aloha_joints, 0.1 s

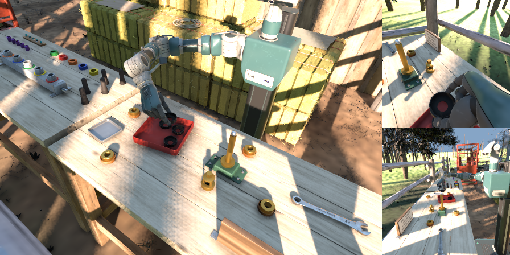R joints 76 61 -67 91 117 -66 -1, 543 -166 143, -32 44 -84, 81 59 0, 33, tips 15 14 124, 15 79 125, 7 45 63, -10 43 56, -22 42 51. Torso joints 581. Base. Camera 1125 300 731, -65 -40 -65, -56 83 5
[1.324, 1.058, -1.171, 1.590, 2.044, -1.152, -0.015, 0.34, 0.015, 0.014, 0.124, 0.015, 0.079, 0.125, 0.007, 0.045, 0.063, -0.010, 0.043, 0.056, -0.022, 0.042, 0.051, 0.581, 0.000, 0.000, 0.000]

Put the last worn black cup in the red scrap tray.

[1.231, 1.090, -1.154, 1.479, 2.095, -1.186, -0.223, 0.18, 0.017, 0.039, 0.120, 0.018, 0.053, 0.120, 0.007, 0.045, 0.063, -0.010, 0.043, 0.056, -0.022, 0.042, 0.051, 0.581, 0.000, 0.000, 0.000]
